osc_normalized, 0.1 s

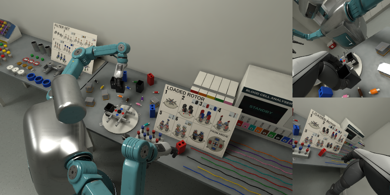R 399 -370 311, 0 0 -100, 100 0 0, 96, tips 15 -12 123, 21 106 124, 4 106 125. L 468 242 177, 0 0 -100, 61 79 0, 34, tips 15 -21 124, 21 -70 126, 4 -71 126. Base. Camera 175 -684 1092, 31 60 -74, 89 -46 0

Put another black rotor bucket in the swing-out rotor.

[0.000, 0.000, 0.000, 0.000, 0.000, 0.000, -1.00, 0.000, 0.000, 0.000, 0.000, 0.000, 0.000, 0.000, 0.000, 0.000, -0.010, -0.137, -0.004, 0.002, 0.000, -0.107, 0.59, 0.000, 0.000, 0.000, 0.000, 0.000, 0.000, 0.000, 0.000, 0.000, 0.000, 0.000, 0.000]
